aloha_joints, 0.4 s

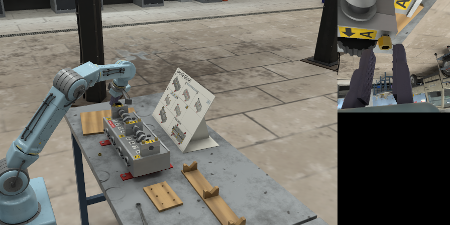R joints 0 34 36 75 -21 91 -118, 543 269 195, -21 36 -91, -86 -51 0, 22. Torso joints 439. Base. Camera 83 -1295 922, 39 81 -43, 90 -43 1
[0.002, 0.596, 0.627, 1.315, -0.372, 1.581, -2.054, 0.31, 0.439, 0.000, 0.000, 0.000]

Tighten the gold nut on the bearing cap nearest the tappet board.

[-0.122, 0.551, 0.548, 1.260, -0.590, 1.668, -1.988, 0.31, 0.439, 0.000, 0.000, 0.000]
